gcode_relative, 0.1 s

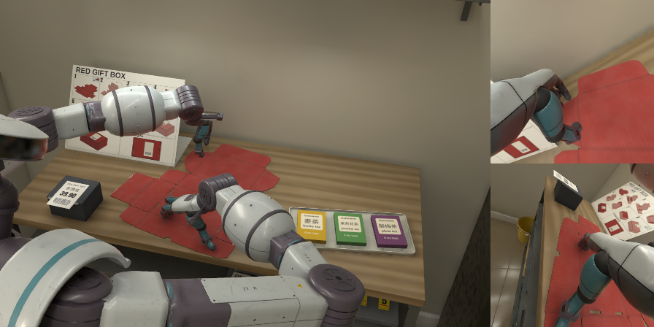R 644 -24 1, 5 0 -100, 25 97 1, 119, tips 22 -41 133, 30 156 134, 7 156 135. L 966 127 63, -8 -2 -100, -94 -34 8, 39, tips 22 -17 145, 22 -99 146, 9 -54 93. Base. Camera -255 -677 1057, 72 38 -59, 48 -88 2

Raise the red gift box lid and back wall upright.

G4 P0
